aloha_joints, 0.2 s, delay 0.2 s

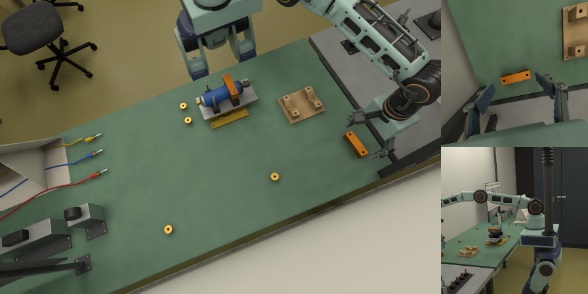R joints -17 71 6 33 -6 77 -73, 692 217 69, -1 -1 -100, -100 -6 1, 105. Torso joints 389. Base. Camera 832 -214 789, -37 4 -93, 36 93 -11
[-0.290, 1.239, 0.104, 0.570, -0.106, 1.345, -1.277, 0.76, 0.389, 0.000, 0.000, 0.000]

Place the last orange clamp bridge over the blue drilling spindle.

[-0.287, 1.242, 0.104, 0.590, -0.107, 1.314, -1.278, 0.76, 0.389, 0.000, 0.000, 0.000]
